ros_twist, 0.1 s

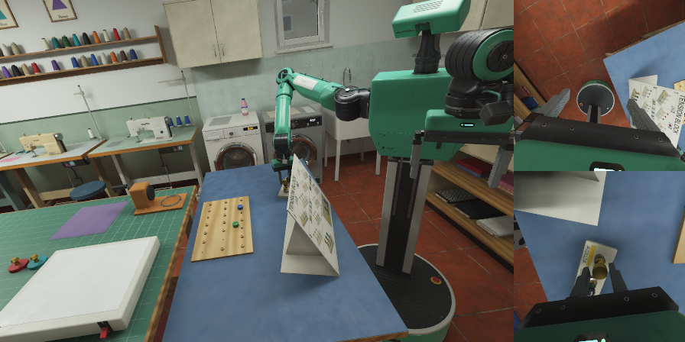R 164 -525 906, 0 0 -100, 65 -76 0, 36. L 610 51 1253, 0 0 -100, 0 -100 0, 110. Base. Camera 1142 -34 1511, -75 -50 -44, -50 86 -12

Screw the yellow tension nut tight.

right_twist: {linear: {x: 0.000, y: 0.000, z: 0.000}, angular: {x: 0.01, y: 0.00, z: 1.04}}
right_gripper: {position: 0.036}
left_twist: {linear: {x: -0.002, y: -0.004, z: 0.001}, angular: {x: 0.00, y: 0.00, z: 0.00}}
left_gripper: {position: 0.110}
cmd_vel: {linear: {x: 0.000, y: 0.000}, angular: {z: 0.00}}
